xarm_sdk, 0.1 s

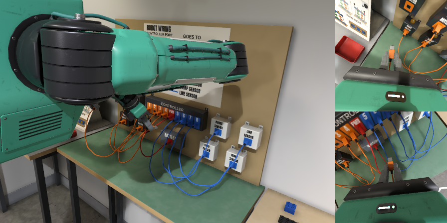R 497 -17 1003, 53 -21 -82, -37 -93 0, 15. L 494 320 1000, 54 22 -81, 38 -93 -1, 15. Base. Camera -146 -589 1385, 75 57 -35, 62 -79 5
right.set_servo_cartesian([497.4, -16.5, 1003.2, -179.9, -34.8, -21.9])
right.set_gripper_position(115)
left.set_servo_cartesian([493.7, 320.2, 999.7, -179.6, -35.7, 21.9])
left.set_gripper_position(115)
base.move(0.0, 0.0, 0.0)

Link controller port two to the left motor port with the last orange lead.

right.set_servo_cartesian([520.4, 28.9, 1013.4, -179.4, -34.9, -15.2])
right.set_gripper_position(0)
left.set_servo_cartesian([518.4, 335.1, 1009.6, -179.7, -35.7, 15.0])
left.set_gripper_position(0)
base.move(0.1, 0.1, 0.0)
